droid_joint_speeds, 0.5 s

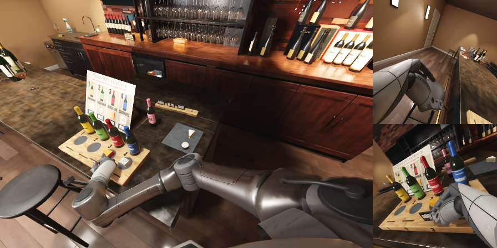R joints 52 -7 -89 74 -16 -92 172, 578 257 62, 66 56 -51, 65 -76 1, 0, tips 17 43 134, 18 59 135, 7 48 68, -11 47 60. L joints -15 64 -5 130 -3 -73 146, 522 542 190, 81 -8 -58, -10 -100 0, 36, tips 13 -15 134, 16 -87 135, 7 -47 80, -11 -44 71. Torso joints 931. Base. Head -18 44. Camera 132 -22 634, 68 -23 -69, -31 -95 0

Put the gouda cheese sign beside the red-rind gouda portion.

[-0.01, 0.00, -0.01, -0.02, -0.01, 0.02, 0.01, 1.00, -0.006, -0.024, 0.008, -0.003, 0.025, 0.007, 0.000, 0.000, 0.000, 0.000, 0.000, 0.000, 0.00, 0.00, 0.00, 0.00, 0.00, 0.00, 0.00, 0.66, 0.000, 0.000, 0.000, 0.000, 0.000, 0.000, 0.000, 0.000, 0.000, 0.000, 0.000, 0.000, 0.000, 0.000, 0.000, 0.000, 0.00, 0.00]
